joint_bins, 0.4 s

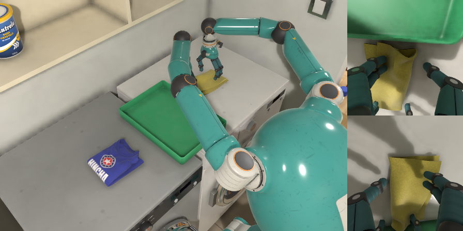R joints 131 56 -94 71 112 -90 -144, 608 -178 31, -9 0 -100, -99 -8 9, 77, tips 0 -48 145, 12 47 147, -12 46 147. L joints 136 22 -99 41 -62 88 51, 626 -30 27, -3 0 -100, 99 10 -3, 77, tips 0 48 145, 12 -47 146, -12 -47 147. Torso joints 336. Base. Camera -213 726 1003, 53 -44 -72, -65 -76 -1

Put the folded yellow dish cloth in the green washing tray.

130 128 121 129 131 132 127 157 128 128 128 128 128 128 128 128 128 129 133 129 140 130 128 134 157 128 128 128 128 128 128 128 128 128 127 128 128 128
